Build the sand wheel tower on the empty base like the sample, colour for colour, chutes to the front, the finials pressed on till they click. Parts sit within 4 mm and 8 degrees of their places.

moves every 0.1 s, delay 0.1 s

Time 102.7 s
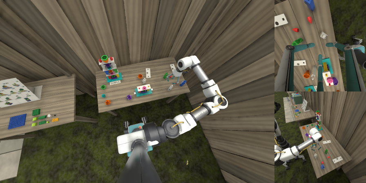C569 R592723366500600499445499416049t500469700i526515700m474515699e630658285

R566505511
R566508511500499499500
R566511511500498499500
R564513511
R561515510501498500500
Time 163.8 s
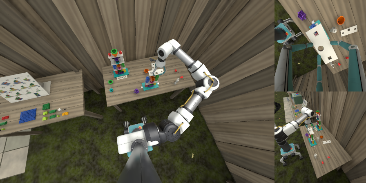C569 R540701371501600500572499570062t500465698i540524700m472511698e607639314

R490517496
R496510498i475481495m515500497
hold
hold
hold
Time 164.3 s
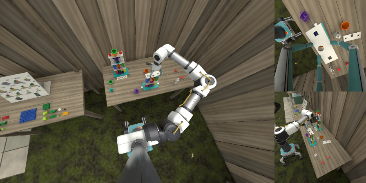C569 R537707371500600500569500573062t500465698i541524700m472512698e606641315

hold
R500499499
R500500498501501500500
R500502498
R500504498
R500505498
R499506499
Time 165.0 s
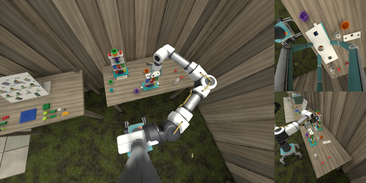C569 R537708371500600501569499572062t500465698i541524700m473512698e607641315

R499506499
R499505499
R499505499
R499505498
R499506498
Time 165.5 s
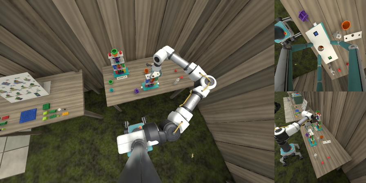C569 R537711371500600501569499572062t500465698i541524700m473512698e607642315

R499506498
R499505499
R499505499
R499505499
R499505499
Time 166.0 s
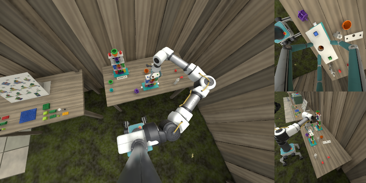C569 R537714371500600501569499572062t500465698i541524700m473512698e607643315

R499504499
R499503499
hold
hold
Rt500509499i480486497m511500498
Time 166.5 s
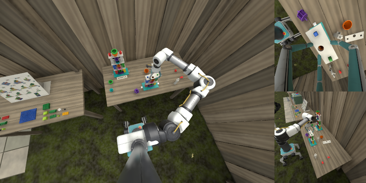C569 R537716371500600501569499572062t500465698i541524700m473512698e607644315

Rt500503500i493495500m504500500
Rt500499500i501500500m499500500
Rt500499500i501500500m499501500
Rt500498500i501500500m498501500
Rt500498500i501500500m498502500
Rt500492500i504502500m494505500
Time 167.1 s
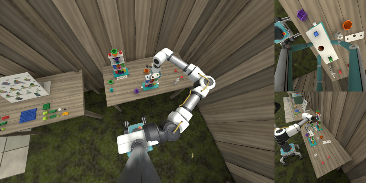C569 R537716371500600501569499572067t500463698i544525700m470512698e607644315

Rt500484501i509505500m486511501
Rt500488501i507504499m487511501
Ri503502499m491508501
Ri498499500
Ri497498500
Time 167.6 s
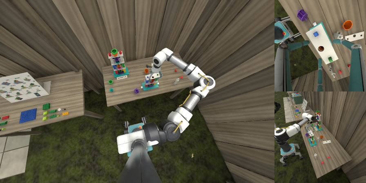C569 R537716371500600501569499572094t500449699i551529699m457524699e607644315

Ri496498500
Ri496498500
R500498498i496498500
R500494498
R499489498
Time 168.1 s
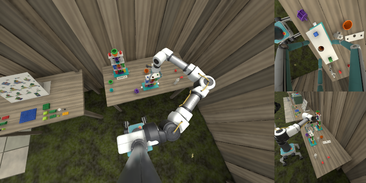C569 R537716371500600501569499572090t500449699i545526699m456525699e607644315

R497480498
R493473498
R483470497
R471472495t500503500i497499500m503499500
R456480493t500509500i493496500m508496500e474487519
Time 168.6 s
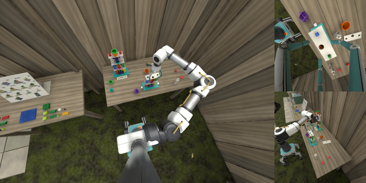C569 R535709370500600501570499572090t500449699i545526699m456525699e606642316

R444489492500499500500t500512500i490494500m511494500e467487523
R436496491t500512500i490494500m510494500
R433502491500498500500t500501500i498499500m502499500
R433509491t500507499i491495499m509495499
R434516491t500503500i497498500m503498500
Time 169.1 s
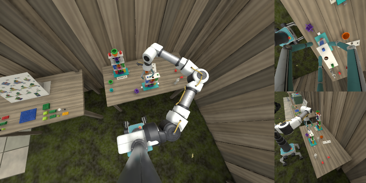C569 R514704368500600501569499573064t500462699i534520699m467519699e592636325

R436523490500499500500t500505500i494496500m505497500
R438528490t500510499i487492498m512493498
R438530491500499500500t500499501i500500501m499501501e452510518
R439532491500499501500t500497501i504502501e451512516
R439532491500498501500
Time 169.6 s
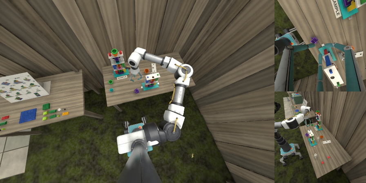C569 R485715364501600500567499574046t500469699i525514699m475514699e567639336

R439532491i503502500
R438531491
R438531491500499500500
R438532491
R439532492501498501500
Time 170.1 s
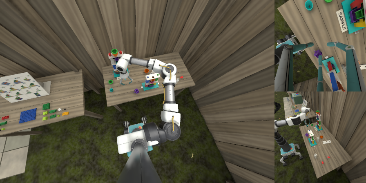C569 R463727361501600500566500575057t500465700i530517700m470517700e548645340

R439532492501498501500
R439531491
R439531491
R439532491501499500500
R441533492
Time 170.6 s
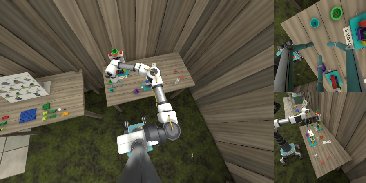C569 R436742358501600500565500576057t500465700i530517700m470517700e518656337

R445533492501498501500
R455533493
R466530494500499501500
R479525496
R489518497
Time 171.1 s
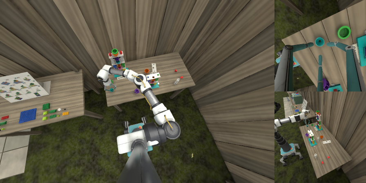C569 R417756356501600499563500577057t500465700i530517700m470517700e499666329

R496510499
R499504499
hold
hold
hold
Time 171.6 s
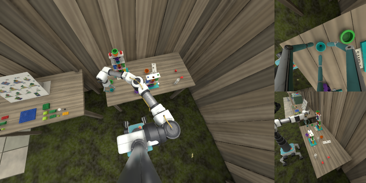C569 R415760356500600500563500578057t500465700i530517700m470517700e498668328

R501502500
R501506500501500500500
R501513501
R501518501t500501500i499500500m501499500
R501518500t500505499i494496499m507496499
R500513499t500502500i499499500m501499500
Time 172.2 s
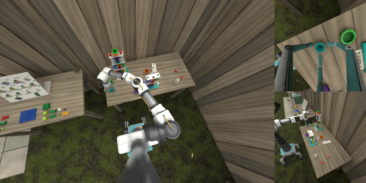C569 R416763357500600500563500578057t500465700i530517700m470517700e498670328

R500507499
hold
Rt500499500
Rt500503500i497499500m503498500
Rt500505500i495498500m505497500
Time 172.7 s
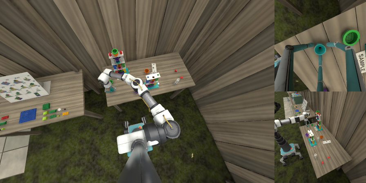C569 R416767357500600500563500578053t500467699i529516700m472516700e497672327

hold
Rt500505500i496497500m505497500
Rt500505500i496497500m504498500
Rt500501499i498499499m502499499
Rt500507498i491495497m510494497
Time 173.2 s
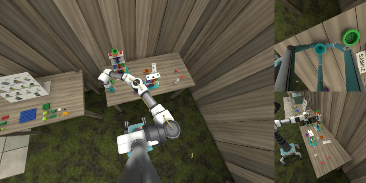C569 R416767357500600500563500578042t500473700i524514700m477514700e497672327

Rt500513496i483490494m518489494
R500498499t500517495i479488493m522487492
R500495499
R500490499i479488493
R500483499t500515496
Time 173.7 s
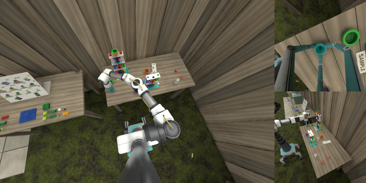C569 R416766357500600500563500578039t500475698i523514699m478513699e498672327

R500477499
R499477499
R499481498
R500489498
R500494499
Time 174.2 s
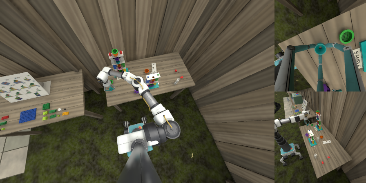C569 R416759357500600500563500578039t500475698i523514699m478513699e499668328

hold
hold
hold
R505496499
R511491500500501500500
R523482502500502500500
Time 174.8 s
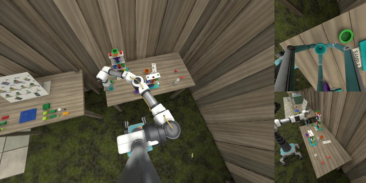C569 R417758357500600500563500578039t500475698i523514699m478513699e501666330

R535474503500504500500e539479519
R547466505500505500500
R555461506500506500500
R559458506499506500500
R560457506499506500500
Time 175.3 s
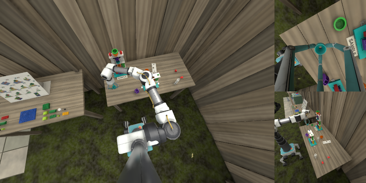C569 R430748359500600501567499574039t500475698i523514699m478513699e516658336

R560456506499506500500
R560456505500506500500
R559456505500506499500
R560457505500506499500
R559457506499506499500
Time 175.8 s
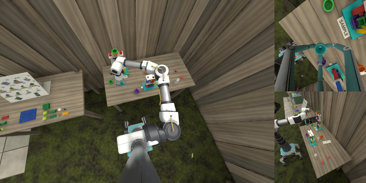C569 R455730361499600501573500568039t500475698i523514699m478513699e542647340

R559456506499506499500e556478491
R559456506499506499500e554477488
R559456506500506500500e552479486
R560457506500506499500
R560457506500506500500
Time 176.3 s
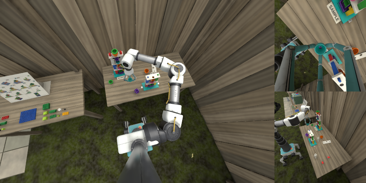C569 R479713364499600501579500562039t500475698i523514699m478513699e565637337

R560459506499506499500
R561462506499507499500
R563468506499507499500
R565476506500506500500
R568486507500506500500e548504473
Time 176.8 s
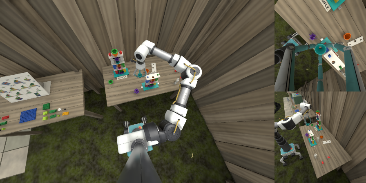C569 R507696368499600500585501553039t500475698i523514699m478513699e589633326

R569495507500506500500e546507472
R562506506500506499500e541511474
R552516505500506499500e534514478
R536527503
R522532502500504499500t500514497i478488493
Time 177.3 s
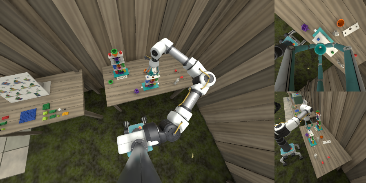C569 R531696370499600501588501547039t500475698i523514699m478513699e602636317

R510530500
R503522499
R500512499
hold
hold
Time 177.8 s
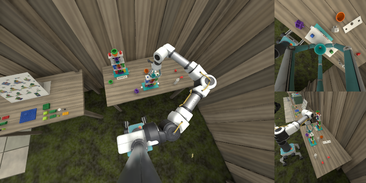C569 R536707371499600500590500544039t500474699i522513699m478512699e606641315

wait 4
R498498498
hold
hold
hold
R499499499
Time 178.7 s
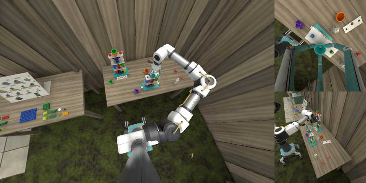C569 R536708371499600500590500544039t500474699i522513699m478512699e606641316

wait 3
R500500499
R501501500
R501503500
R501505500
R500506499t500515496i479488493m522489492
R500506499
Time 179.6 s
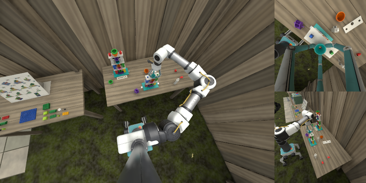C569 R537709372499600500590500544039t500474699i522513699m478512699e606642316

R499506499
R499505499
R499506499
R499505498
R499504498
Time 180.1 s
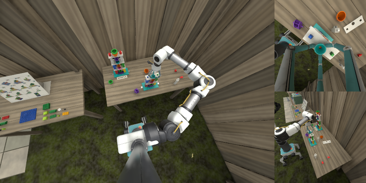C569 R537712372499600501590500544039t500474699i522513699m479513699e606643316

R499502498
hold
R499500499
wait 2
Rt500508498i489494497m511494497
Rt500500501i500500501m500500501
Rt500499500i501500500m499500500
Rt500498500i501501500m499501500
Rt500498499i501501499m499501499
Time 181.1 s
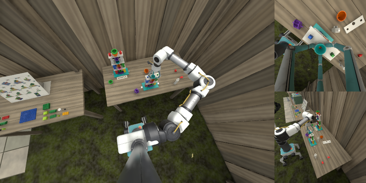C569 R537713372500600501590500544042t500472699i524514700m477514700e606643316

Rt500498500i502501500m498501500
Rt500497500i503502500m497502500
Rt500499500i503502500m498501500
Ri503502500
Ri503502500
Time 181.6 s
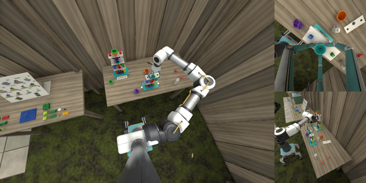C569 R537713372499600501590500544049t500469699i528516699m474515699e606643316

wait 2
R499498499i500500501
hold
R499496499
R500493498
R500485500500501500500i499500500m499501500
R500475502500503500500t500499500m498501500
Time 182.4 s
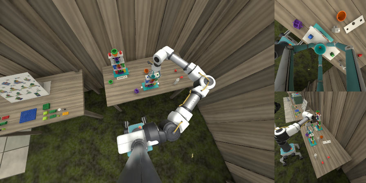C569 R537712372499600500590500544050t500469699i528517700m474515699e606643316

R499467510500509500500e494488503
R500462519500516500500t500498501e488483506
R501464531500525500500t500501500i497498499m503498500
R501470543500533500500t500507499i491494498m509494498
R501483550500538500500t500503500i497498500m503498500
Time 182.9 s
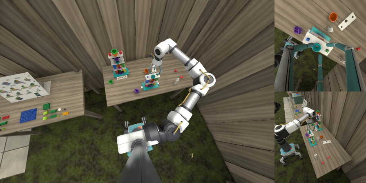C569 R537698381499600500598501520045t500470699i525515699m476514699e601637319

R501497551500541500500t500499501i502501501m498501501
R501514544500542499500t500496501
R501530534500542499500
R501544523501542499500
R500554515501542500500
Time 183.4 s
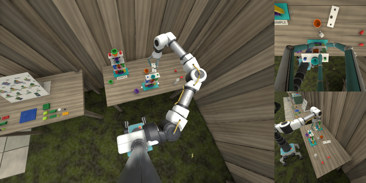C569 R538703398500600499594500467048t500469700i526515700m474515700e591637325

R500559510501541500500
R500561507501539500500e496525507
R499558505501534500500e495523507
R499552504501527500500e495519505
R499540502501518500500e495517505
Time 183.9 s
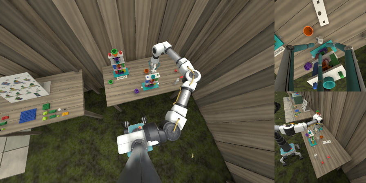C569 R538729402500600500560500420048t500469700i526515700m474515700e589647328

R500528500500510500500
R500516499
hold
R499501499
hold
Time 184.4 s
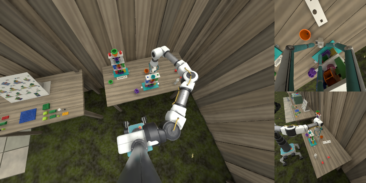C569 R538737402500600500553500415048t500469700i526515700m474515700e588650329

hold
R500503498501501500500
R500507498501502499500
R501517498500503499500
R501525499500503499500
R501532499500503500500
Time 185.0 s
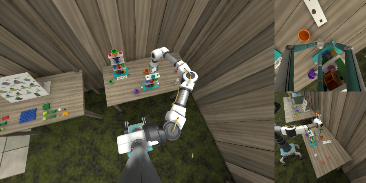C569 R539742403500600500551500414048t500469700i526515700m474515700e588653329

R500532499t500501500i499499500m501499500
R500526499t500505499i494496498m507496498
R499517499t500502500i499499500m501500500
R499508499
hold
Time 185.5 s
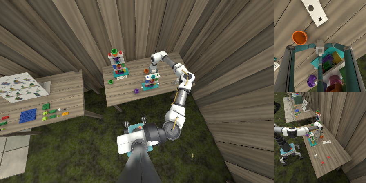C569 R539752402500600500549500413043t500472699i524514699m476514699e587657330

Rt500499500
Rt500503500i497499500m503498500
Rt500509500i492496500m508495500
Rt500502499i497498499m503498499
Rt500507498i490494497m510494497
Rt500500501i500499500m503498500
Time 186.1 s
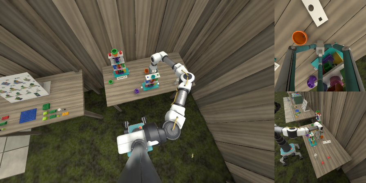C569 R539752403500600500549500413032t500476699i519511699m481511699e587657330

Rt500503500i496498500m504498500
Rt500509498i489493497m509494497
Rt500511496i485491495m512493495
Ri487491495
R499495499
